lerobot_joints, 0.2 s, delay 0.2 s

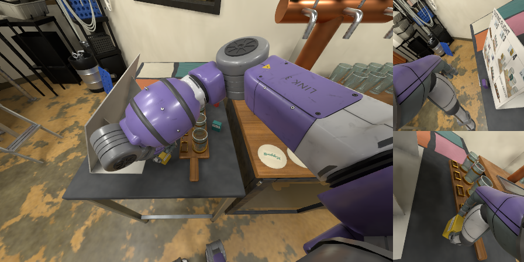R joints 114 7 -108 111 67 -107 153, 414 1 922, 0 0 -100, 66 -75 0, 21, tips 15 21 124, 15 70 125, 6 44 66, -12 42 74. L joints 95 68 -32 120 76 -102 40, 450 300 1183, 0 0 -100, -100 0 0, 96, tips 15 12 123, 21 -106 124, 4 -106 125, -13 -107 122. Torso joints 447. Base. Head -20 50. Camera 152 -26 1327, 61 -22 -76, -34 -94 0
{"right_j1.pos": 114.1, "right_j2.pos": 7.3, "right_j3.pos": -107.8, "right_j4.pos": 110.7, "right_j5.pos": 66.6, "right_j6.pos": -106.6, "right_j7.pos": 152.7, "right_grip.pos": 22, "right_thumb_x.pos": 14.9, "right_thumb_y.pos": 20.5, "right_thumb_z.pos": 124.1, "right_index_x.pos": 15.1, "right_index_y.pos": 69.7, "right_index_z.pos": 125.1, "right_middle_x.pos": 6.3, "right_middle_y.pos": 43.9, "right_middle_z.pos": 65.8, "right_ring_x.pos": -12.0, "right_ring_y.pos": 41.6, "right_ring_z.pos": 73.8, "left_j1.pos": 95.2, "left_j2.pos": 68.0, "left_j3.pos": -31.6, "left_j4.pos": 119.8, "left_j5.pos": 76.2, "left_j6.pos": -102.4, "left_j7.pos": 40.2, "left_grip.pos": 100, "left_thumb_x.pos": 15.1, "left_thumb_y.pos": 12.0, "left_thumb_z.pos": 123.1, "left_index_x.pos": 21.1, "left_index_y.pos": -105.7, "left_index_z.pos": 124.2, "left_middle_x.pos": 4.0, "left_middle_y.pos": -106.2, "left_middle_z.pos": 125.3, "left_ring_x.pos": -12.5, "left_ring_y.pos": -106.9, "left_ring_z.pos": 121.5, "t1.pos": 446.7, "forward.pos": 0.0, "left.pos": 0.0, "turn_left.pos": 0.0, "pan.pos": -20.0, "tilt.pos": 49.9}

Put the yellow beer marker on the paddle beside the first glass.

{"right_j1.pos": 120.3, "right_j2.pos": 17.5, "right_j3.pos": -110.3, "right_j4.pos": 116.1, "right_j5.pos": 60.9, "right_j6.pos": -97.7, "right_j7.pos": 136.6, "right_grip.pos": 7, "right_thumb_x.pos": 16.8, "right_thumb_y.pos": 39.9, "right_thumb_z.pos": 119.6, "right_index_x.pos": 17.9, "right_index_y.pos": 49.8, "right_index_z.pos": 119.2, "right_middle_x.pos": 6.3, "right_middle_y.pos": 43.9, "right_middle_z.pos": 65.7, "right_ring_x.pos": -12.0, "right_ring_y.pos": 41.6, "right_ring_z.pos": 73.9, "left_j1.pos": 95.3, "left_j2.pos": 68.0, "left_j3.pos": -31.6, "left_j4.pos": 119.7, "left_j5.pos": 76.3, "left_j6.pos": -102.4, "left_j7.pos": 40.2, "left_grip.pos": 100, "left_thumb_x.pos": 15.1, "left_thumb_y.pos": 12.0, "left_thumb_z.pos": 123.1, "left_index_x.pos": 21.1, "left_index_y.pos": -105.7, "left_index_z.pos": 124.2, "left_middle_x.pos": 4.0, "left_middle_y.pos": -106.2, "left_middle_z.pos": 125.3, "left_ring_x.pos": -12.5, "left_ring_y.pos": -106.9, "left_ring_z.pos": 121.5, "t1.pos": 446.3, "forward.pos": -0.1, "left.pos": -0.1, "turn_left.pos": 0.0, "pan.pos": -20.0, "tilt.pos": 49.8}
